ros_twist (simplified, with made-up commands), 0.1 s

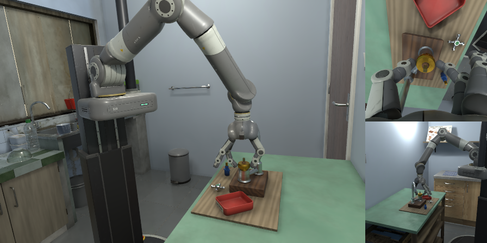R 466 339 121, 0 0 -100, -85 -53 0, 47, tips 0 -37 176, 30 104 172, 0 34 178, -30 103 173. Base. Camera 980 -363 473, -77 61 -20, 63 77 -8

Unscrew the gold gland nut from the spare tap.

twist: {linear: {x: 0.001, y: -0.002, z: 0.006}, angular: {x: 0.01, y: 0.00, z: -2.02}}
gripper: {position: 0.049}
thumb: {thumb_x: 0.000, thumb_y: 0.000, thumb_z: 0.000}
index: {index_x: 0.000, index_y: 0.016, index_z: -0.012}
middle: {middle_x: 0.000, middle_y: 0.000, middle_z: 0.000}
ring: {ring_x: 0.000, ring_y: 0.014, ring_z: -0.013}
cmd_vel: {linear: {x: 0.000, y: 0.000}, angular: {z: 0.00}}
